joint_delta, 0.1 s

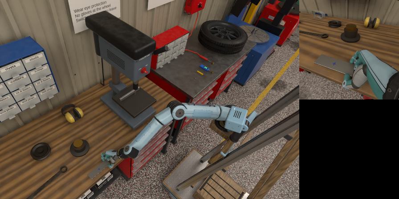R joints -51 70 31 63 80 -37 -38, 623 722 -1, -1 54 -84, 100 2 0, 24, tips 16 20 107, 17 73 108, 6 45 63, -10 43 56, -22 41 51. Torso joints 684. Camera 98 1005 1312, 41 -52 -75, -72 -69 9

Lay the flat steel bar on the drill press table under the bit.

R502497500505502499498485t500507498i501493498m500500501r500500501l500500501
